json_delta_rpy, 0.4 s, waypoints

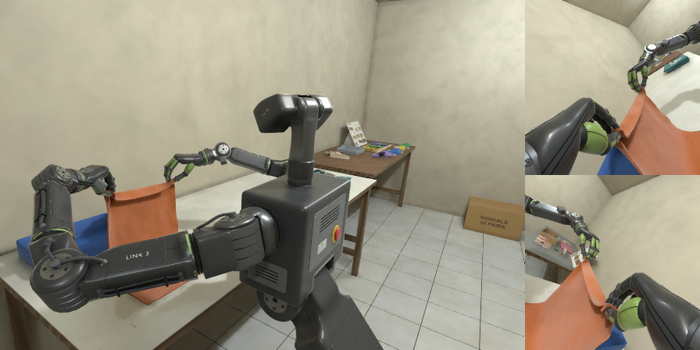R 582 -74 1086, 29 53 -80, 38 70 60, 1, tips 15 42 123, 21 58 125, 4 57 126, -13 52 122, -28 54 109. L 579 172 1102, 29 -53 -80, -37 71 -60, 0, tips 17 -43 123, 21 -57 125, 4 -56 125, -13 -51 122, -28 -53 110. Base. Camera -318 694 1438, 53 -81 -27, -83 -56 5

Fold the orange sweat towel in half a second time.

{"right": {"position": {"x": 32.5, "y": -0.6, "z": -27.9}, "rotation": {"roll": -0.1, "pitch": 0.0, "yaw": -0.1}, "grip": 0.00, "thumb": {"thumb_x": 1.8, "thumb_y": 9.1, "thumb_z": -3.0}, "index": {"index_x": -0.1, "index_y": -7.0, "index_z": -2.2}, "middle": {"middle_x": 0.3, "middle_y": -4.6, "middle_z": -2.6}, "ring": {"ring_x": 0.0, "ring_y": -0.1, "ring_z": 0.0}, "little": {"little_x": 0.1, "little_y": 0.0, "little_z": 0.0}}, "left": {"position": {"x": 34.0, "y": 0.4, "z": -28.3}, "rotation": {"roll": 0.2, "pitch": -0.1, "yaw": 0.2}, "thumb": {"thumb_x": 0.1, "thumb_y": -8.3, "thumb_z": -3.3}, "index": {"index_x": -0.6, "index_y": 8.1, "index_z": -3.0}, "middle": {"middle_x": 0.2, "middle_y": 3.0, "middle_z": -1.4}, "ring": {"ring_x": 0.0, "ring_y": -0.9, "ring_z": 0.0}, "little": {"little_x": 0.1, "little_y": 0.0, "little_z": 0.0}}, "base": {"forward": 0.0, "left": 0.3, "turn_left": 0.0}}
